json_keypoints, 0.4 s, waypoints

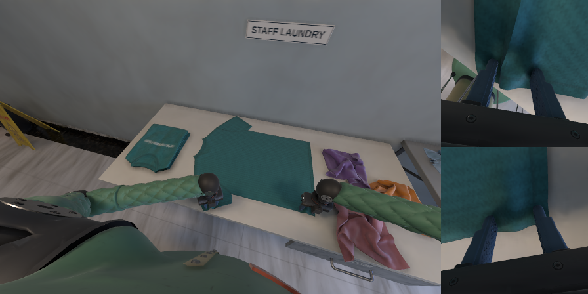R 505 -300 814, 0 0 -100, 0 -100 0, 45. L 401 149 814, 0 0 -100, 52 -85 0, 41. Base. Head 16 49. Camera 133 20 1588, 62 18 -76, 28 -96 0
{"right": {"points": [504.8, -300.1, 934.3, 505.2, -267.8, 814.3, 505.0, -333.0, 814.4]}, "left": {"points": [401.7, 149.3, 934.2, 417.1, 123.3, 814.2, 385.6, 175.1, 814.3]}, "base": [0.0, 0.0, 0.000], "head": [0.285, 0.858]}

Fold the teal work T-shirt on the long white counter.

{"right": {"points": [504.9, -294.0, 931.9, 504.9, -267.7, 812.0, 504.7, -319.5, 811.8]}, "left": {"points": [405.3, 143.5, 932.3, 419.1, 120.5, 812.3, 390.9, 166.9, 812.4]}}
